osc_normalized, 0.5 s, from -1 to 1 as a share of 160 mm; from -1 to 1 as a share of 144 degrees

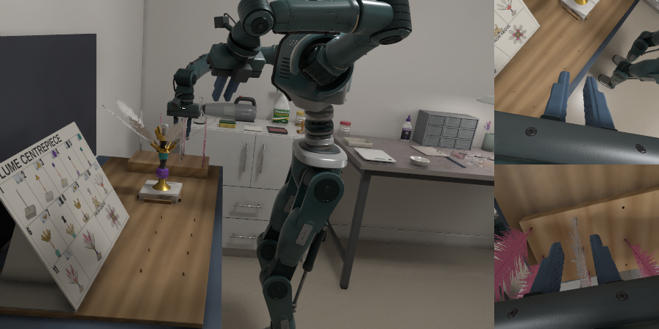R 461 -59 165, 1 -1 -100, 100 0 1, 32. L 325 490 408, 24 -51 -83, -90 -44 1, 18. Base. Camera 318 1445 548, -7 -95 -30, -99 4 11

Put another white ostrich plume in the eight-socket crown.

[0.000, 0.000, 0.000, 0.000, 0.000, 0.000, 1.00, 0.000, 0.000, 0.000, 0.000, 0.000, 0.000, 0.67, 0.000, 0.000, 0.000]
